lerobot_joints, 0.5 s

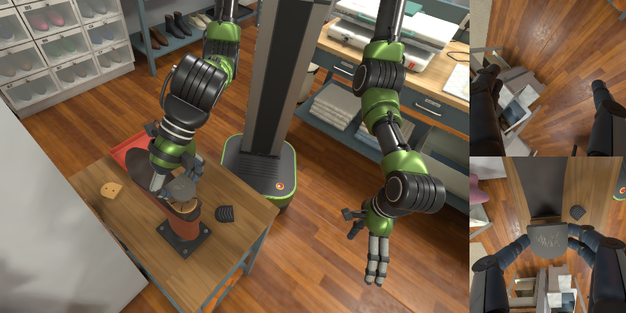R joints -2 33 87 -22 -86 -150, 697 -239 272, 1 0 -100, -84 55 -1, 49, tips 0 -33 144, 12 33 146, -12 33 146. L joints 0 37 56 0 -105 0, 727 221 122, 48 0 -88, -88 0 -48, 126, tips 0 75 145, 12 -74 147, -12 -74 147. Torso joints 648. Base. Camera 979 -114 743, -63 -3 -77, -13 99 7
{"right_j1.pos": -2.2, "right_j2.pos": 33.4, "right_j3.pos": 86.8, "right_j4.pos": -21.9, "right_j5.pos": -85.6, "right_j6.pos": -149.8, "right_grip.pos": 39, "right_thumb_x.pos": 0.0, "right_thumb_y.pos": -32.6, "right_thumb_z.pos": 144.4, "right_index_x.pos": 11.5, "right_index_y.pos": 32.9, "right_index_z.pos": 146.4, "right_middle_x.pos": -11.5, "right_middle_y.pos": 33.4, "right_middle_z.pos": 146.5, "left_j1.pos": 0.0, "left_j2.pos": 36.8, "left_j3.pos": 56.5, "left_j4.pos": 0.0, "left_j5.pos": -104.5, "left_j6.pos": 0.0, "left_grip.pos": 100, "left_thumb_x.pos": 0.0, "left_thumb_y.pos": 75.2, "left_thumb_z.pos": 145.4, "left_index_x.pos": 11.5, "left_index_y.pos": -74.1, "left_index_z.pos": 146.5, "left_middle_x.pos": -11.5, "left_middle_y.pos": -74.1, "left_middle_z.pos": 146.5, "t1.pos": 647.8, "forward.pos": 0.0, "left.pos": 0.0, "turn_left.pos": 0.0}

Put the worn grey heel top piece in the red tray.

{"right_j1.pos": 5.9, "right_j2.pos": 22.7, "right_j3.pos": 110.2, "right_j4.pos": -26.1, "right_j5.pos": -99.8, "right_j6.pos": -149.8, "right_grip.pos": 27, "right_thumb_x.pos": 0.0, "right_thumb_y.pos": 0.6, "right_thumb_z.pos": 131.9, "right_index_x.pos": 11.5, "right_index_y.pos": 5.0, "right_index_z.pos": 138.4, "right_middle_x.pos": -11.5, "right_middle_y.pos": 5.4, "right_middle_z.pos": 138.5, "left_j1.pos": 0.0, "left_j2.pos": 36.8, "left_j3.pos": 56.4, "left_j4.pos": 0.0, "left_j5.pos": -104.5, "left_j6.pos": 0.0, "left_grip.pos": 100, "left_thumb_x.pos": 0.0, "left_thumb_y.pos": 75.2, "left_thumb_z.pos": 145.4, "left_index_x.pos": 11.5, "left_index_y.pos": -74.1, "left_index_z.pos": 146.5, "left_middle_x.pos": -11.5, "left_middle_y.pos": -74.1, "left_middle_z.pos": 146.5, "t1.pos": 647.7, "forward.pos": -0.1, "left.pos": -0.1, "turn_left.pos": 0.0}
